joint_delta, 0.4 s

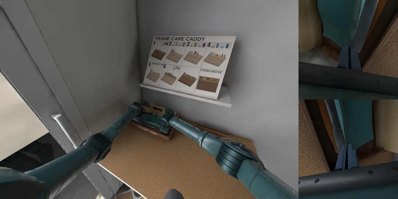R joints 61 0 -78 48 40 -60 -22, 627 9 59, 45 5 -89, 87 -23 43, 3. L joints 49 7 -27 46 14 -64 92, 682 210 61, 46 6 -89, -87 25 -43, 2. Torso joints 480. Base. Head 12 33. Camera 117 18 628, 82 17 -54, 21 -98 0

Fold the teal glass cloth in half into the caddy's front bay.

R492490512476532495472502 L510492497467502482490501 B500500500
